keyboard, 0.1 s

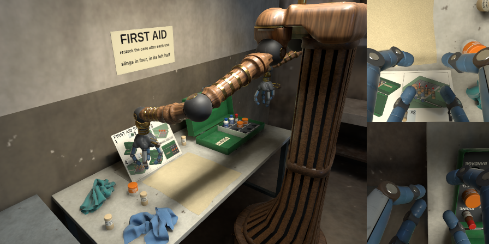R 629 691 1928, 0 100 -1, -100 0 -4, 52, tips 0 -19 179, 52 0 179, 0 52 179, -17 0 179. L -235 738 1176, -1 100 0, 3 0 -100, 68, tips 0 44 179, 44 0 179, 0 -44 179, -44 0 179. Base. Camera 1678, -2 40 92, 100 5 0

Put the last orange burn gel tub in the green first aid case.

R> a1 r1 s1 L> a1 f1 s1 x1 B 3 24 0.0
